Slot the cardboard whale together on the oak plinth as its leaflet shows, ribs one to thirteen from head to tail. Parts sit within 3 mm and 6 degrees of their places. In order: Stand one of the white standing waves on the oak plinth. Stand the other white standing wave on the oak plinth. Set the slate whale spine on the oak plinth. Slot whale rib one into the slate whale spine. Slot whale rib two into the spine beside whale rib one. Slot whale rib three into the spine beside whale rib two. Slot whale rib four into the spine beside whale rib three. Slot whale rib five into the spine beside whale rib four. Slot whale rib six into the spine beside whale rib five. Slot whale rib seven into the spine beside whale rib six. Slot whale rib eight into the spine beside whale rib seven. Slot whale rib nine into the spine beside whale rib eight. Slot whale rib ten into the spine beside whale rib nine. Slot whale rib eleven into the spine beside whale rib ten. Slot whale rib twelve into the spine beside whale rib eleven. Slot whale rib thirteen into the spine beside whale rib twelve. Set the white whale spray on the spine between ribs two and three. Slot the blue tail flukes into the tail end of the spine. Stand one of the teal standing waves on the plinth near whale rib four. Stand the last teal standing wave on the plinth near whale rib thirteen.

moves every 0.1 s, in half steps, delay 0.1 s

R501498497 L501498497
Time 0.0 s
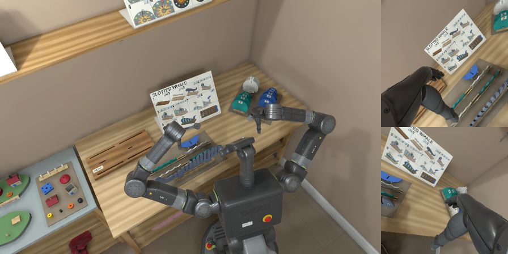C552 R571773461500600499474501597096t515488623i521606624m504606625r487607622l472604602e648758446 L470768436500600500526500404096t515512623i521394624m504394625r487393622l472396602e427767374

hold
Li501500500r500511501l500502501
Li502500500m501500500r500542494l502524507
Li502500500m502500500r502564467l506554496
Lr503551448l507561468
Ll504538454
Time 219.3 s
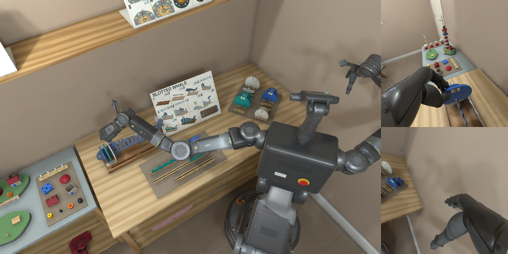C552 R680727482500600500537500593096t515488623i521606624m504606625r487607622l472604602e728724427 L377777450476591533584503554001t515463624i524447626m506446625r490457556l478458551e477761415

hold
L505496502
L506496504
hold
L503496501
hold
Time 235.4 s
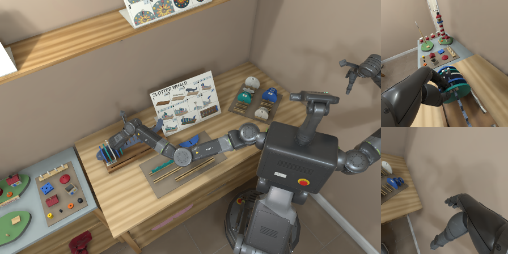C552 R680727482500600500537500593096t515488623i521606624m504606625r487607622l472604602e728724427 L382803454481594530586501552001t516462625i525446626m507446626r490457556l478458551e480774413

hold
L503494503t501492498i499504499m499504498
L505488502t499500500i499500500m500501500
L506480504t500501500i500499500m500499500
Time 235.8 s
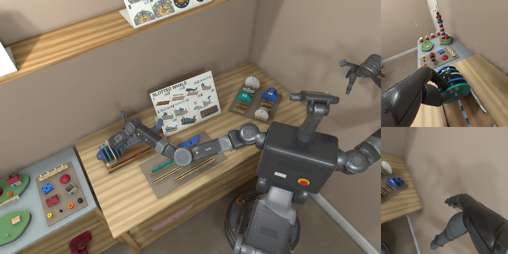C552 R680727482500600500537500593096t515488623i521606624m504606625r487607622l472604602e728724427 L382802454481594530586501552002t516463625i525445626m507446626r490457556l478458551e480774413

L507474502t500501500i500499500m500498500
L509466501t500502499i500498499m500497499
L512460498t500503499i500498499
L513454501500502500500t500508500i500491499m500491500r500500503l500502503
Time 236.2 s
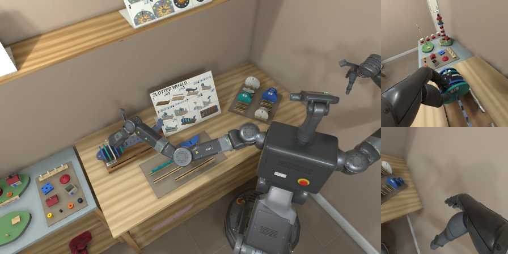C552 R680727482500600500537500593096t515488623i521606624m504606625r487607622l472604602e728724427 L383797454481594530586501552007t516465624i525443626m507443625r490457556l478458551e479772412

L518450508500504500500t499505500i499491499r500501504l500501503
L540440527500514500500i499495500m499494500r500503504l501502506
L567430547500524500500m499499500r500502505l501500504
L593432563500532500500r500500504l500500503
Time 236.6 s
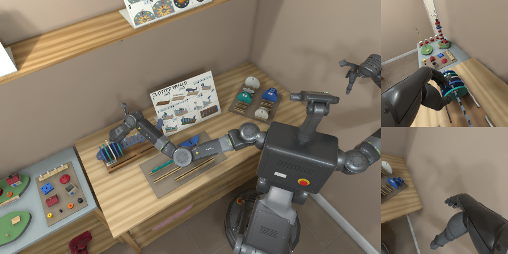C552 R680727482500600500537500593096t515488623i521606624m504606625r487607622l472604602e728724427 L390786459484593532590501544020t515470624i524435625m506436625r490460561l478460556e479770410

L606440575502538499500r500500504l500500502
L612452579502540499500
L616458584502542499500r500500502
L616464584500542500500l500500501
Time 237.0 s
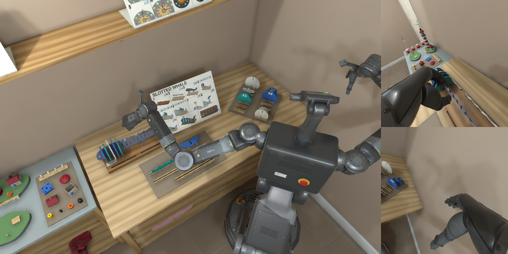C552 R680727482500600500537500593096t515488623i521606624m504606625r487607622l472604602e728724427 L409776472491593535597501523019t515470624i524436625m506436626r490460565l478460558e480771407

L618468583501544497500
L618470583501544497500
L618468585501544497500l501501501
L615468582502542499500e491496538
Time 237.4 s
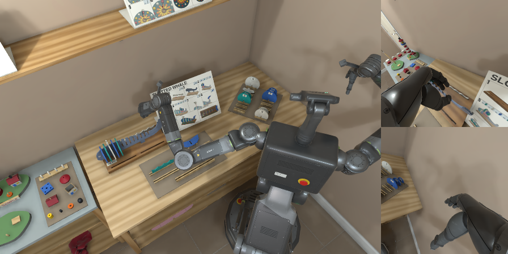C552 R680727482500600500537500593096t515488623i521606624m504606625r487607622l472604602e728724427 L431771488501593537600501495019t515470624i524436625m506436626r490460566l478460559e480772408

L604472576502538499500e491494538
L581478559502530499500e493496533
L556484541499522498500
L529490521
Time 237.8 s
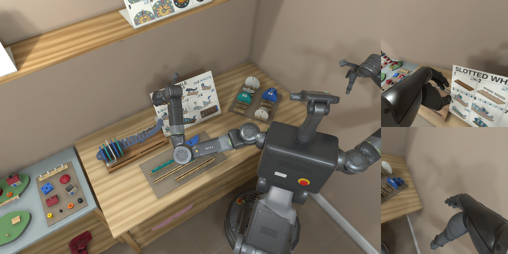C552 R680727482500600500537500593096t515488623i521606624m504606625r487607622l472604602e728724427 L451766502511593536596501470019t515470624i524436625m506436626r490460566l479461560e478771416

L514496508
hold
hold
hold
R503506503e499506503 L503502501e500492489
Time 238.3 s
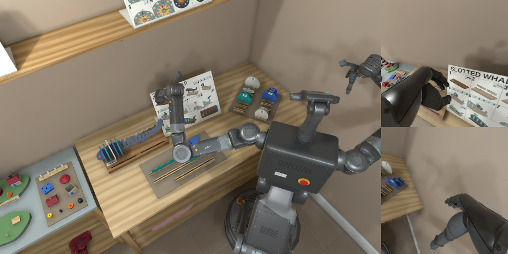C552 R680727482500600500537500593096t515488623i521606624m504606625r487607622l472604602e728724427 L452765502512593535595500469019t515470624i524436625m506436626r490460566l479461560e478770417

R504520505e500520506 L503516503e499476468
R506540504498500501500e504536509 L503536503e502470456
R506552504e507544506 L503548503e507468452
R503556503e508544505 L503552503501500502500e514476458
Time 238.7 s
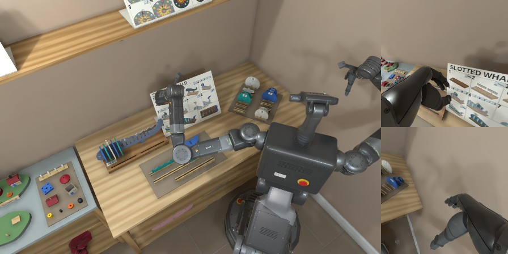C552 R680733482500600499537501593096t515488623i521606624m504606625r487607622l472604602e729730428 L452771503512593535595500469019t515470624i524436625m506436626r490460566l479461560e479765409

R503554501e508544505 L503550501e517482466
R502538499e505536507 L502538499e519482476
R500518496e500522506 L501520497502500499500e520478479
R500504496502500499500 L501504497e514476486
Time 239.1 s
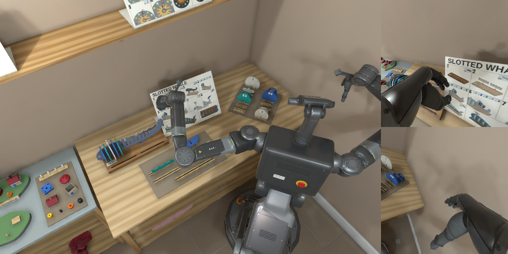C552 R680742482500600499537501593096t515488623i521606624m504606625r487607622l472604602e730737429 L452780503511593535595501469019t515470624i524436625m506436626r490460566l479461560e482761404

hold
hold
R503502501
hold
